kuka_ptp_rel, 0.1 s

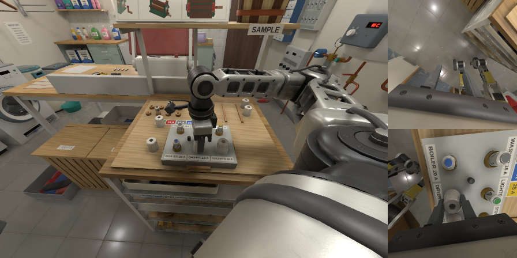R joints 79 72 -76 133 90 -96 6, 317 -259 78, 0 -1 -100, 82 -57 0, 36. L joints 115 53 -104 121 -73 88 -132, 363 191 143, 0 0 -100, -32 -95 0, 50. Torso joints 412. Base. Head -40 41. Camera 104 -55 403, 57 -48 -66, -64 -76 0

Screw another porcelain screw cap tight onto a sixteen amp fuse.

R: PTP_REL {A1 -0.54, A2 0.04, A3 0.38, A4 -0.06, A5 -0.16, A6 0.00, A7 11.52}
R: GRIP(30.0)
L: PTP_REL {A1 -0.08, A2 0.02, A3 -0.04, A4 0.10, A5 -0.11, A6 -0.09, A7 0.07}
SET_torso({t1 0.9})
